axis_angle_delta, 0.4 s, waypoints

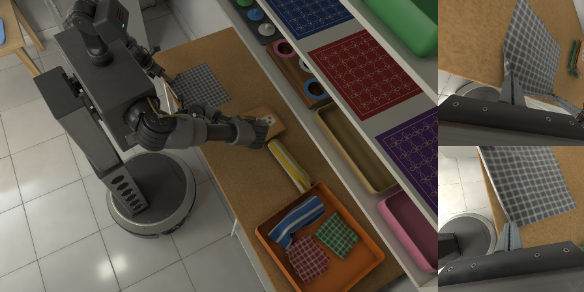R 307 -45 871, 38 44 -81, 93 -20 32, 2. L 333 184 873, 48 -42 -77, 3 -87 49, 2. Base. Camera -63 -752 2175, 27 35 -90, 82 -57 2

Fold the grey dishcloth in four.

right position: -0.4 0.0 -0.4; rotation: 0.81 -0.51 0.28 0.2; gripper: 0.0
left position: -0.5 0.1 -0.5; rotation: -0.52 -0.85 0.03 0.2; gripper: 0.5
